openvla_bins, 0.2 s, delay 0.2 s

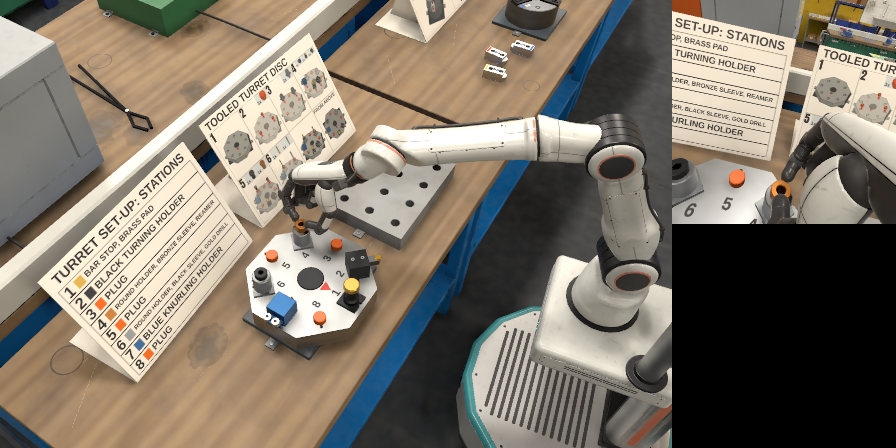R -78 1 1405, -25 80 54, -76 -51 41, 9, tips 24 44 155, 25 85 157, 9 64 88, -15 61 80, -31 60 72. Base. Camera 1223, -1 -62 -78

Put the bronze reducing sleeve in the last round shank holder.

128 129 129 128 128 128 0 128 128 128 128 128 128 128 128 128 128 128 128 128 128 128 128 128 128
